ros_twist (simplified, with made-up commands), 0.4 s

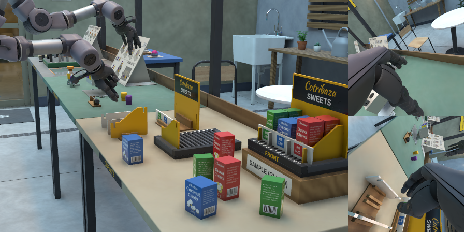R 327 -224 126, 49 -30 -82, 51 86 -1, 22, tips 15 28 125, 22 65 125, 5 65 125, -11 40 66, -27 38 59. L 687 99 252, 23 -4 -97, -83 -54 -17, 96, tips 15 12 123, 26 -105 124, 5 -106 125, -16 -106 122, -40 -102 103. Base. Camera -611 -1488 460, 68 69 -25, 71 -70 1

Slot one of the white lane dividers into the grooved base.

right_twist: {linear: {x: 0.027, y: 0.063, z: -0.091}, angular: {x: -0.01, y: 0.01, z: 0.34}}
right_gripper: {position: 0.022}
right_thumb: {thumb_x: 0.000, thumb_y: 0.000, thumb_z: 0.000}
right_index: {index_x: 0.000, index_y: 0.000, index_z: 0.000}
right_middle: {middle_x: 0.000, middle_y: 0.000, middle_z: 0.000}
right_ring: {ring_x: 0.000, ring_y: 0.000, ring_z: 0.000}
right_little: {little_x: 0.000, little_y: 0.000, little_z: 0.000}
left_twist: {linear: {x: 0.000, y: 0.000, z: 0.000}, angular: {x: 0.00, y: 0.00, z: 0.00}}
left_gripper: {position: 0.096}
left_thumb: {thumb_x: 0.000, thumb_y: 0.000, thumb_z: 0.000}
left_index: {index_x: 0.000, index_y: 0.000, index_z: 0.000}
left_middle: {middle_x: 0.000, middle_y: 0.000, middle_z: 0.000}
left_ring: {ring_x: 0.000, ring_y: 0.000, ring_z: 0.000}
left_little: {little_x: 0.000, little_y: 0.000, little_z: 0.000}
cmd_vel: {linear: {x: 0.000, y: 0.000}, angular: {z: 0.000}}
